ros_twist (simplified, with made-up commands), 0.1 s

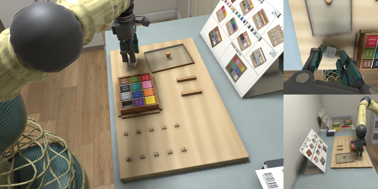R 653 -41 77, 0 0 -100, -48 -88 0, 47. Camera 499 -866 691, 15 69 -71, 95 -30 -10

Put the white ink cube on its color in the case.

twist: {linear: {x: -0.003, y: 0.008, z: -0.039}, angular: {x: 0.00, y: 0.00, z: 0.00}}
gripper: {position: 0.047}
